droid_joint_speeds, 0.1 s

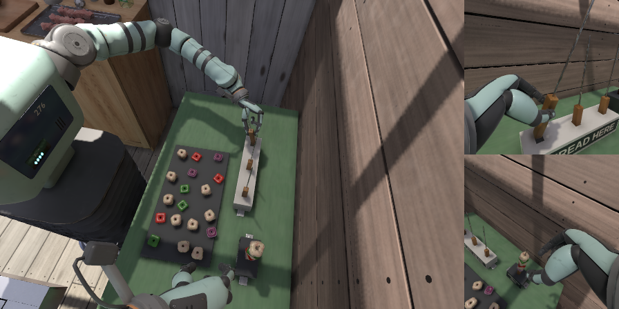R joints 93 80 -59 98 -97 74 -160, 545 -210 374, -8 41 -91, 98 18 0, 19, tips 13 17 104, 13 62 105, 5 36 62. L joints 45 68 -48 90 137 -20 -3, 590 231 138, 12 -78 -62, -97 5 -25, 4, tips 15 -27 104, 15 -50 105, 6 -38 53. Torso joints 235. Base. Camera 566 -229 751, -4 51 -86, 98 17 6

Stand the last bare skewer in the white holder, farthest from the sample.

[0.00, 0.00, 0.00, 0.00, 0.00, 0.00, 0.00, 0.76, 0.000, 0.000, 0.000, 0.000, 0.000, 0.000, 0.000, 0.000, 0.000, -0.05, -0.06, 0.03, -0.04, -0.01, -0.01, -0.05, 1.00, 0.000, 0.000, 0.000, 0.000, 0.000, 0.000, 0.000, 0.000, 0.000, 0.000, 0.000, 0.000, 0.00]
